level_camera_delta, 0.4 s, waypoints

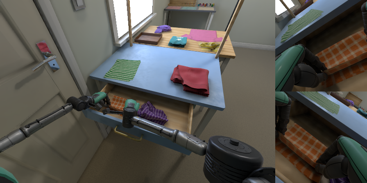R -78 572 433, -15 95 27, 16 -24 96, 0, tips 14 39 125, 17 51 126, 4 49 126, -13 47 122, -28 49 109. L -203 571 484, 21 96 18, -35 25 -90, 0, tips 15 -38 125, 21 -51 126, 5 -49 126, -13 -47 122, -27 -49 109. Base. Head 14 36. Camera 1277, -3 69 72, 100 4 0

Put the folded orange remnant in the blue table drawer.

R498503494491498501500t504523491i502485494m501492496r500501500l500500500 L498504494491502504500t502477490i498514494m500507496r500500500l500500501 B500500500
